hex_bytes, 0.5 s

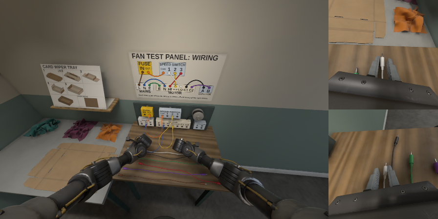R 239 767 413, 69 71 15, 21 0 -98, 24. L -268 767 458, -67 71 21, 30 0 95, 22. Base. Head 0 40. Camera 1642, 0 64 77, 100 0 0

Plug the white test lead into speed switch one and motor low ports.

7AD7C98587F580C7F2C937A1806853800800800CDD800800800800800
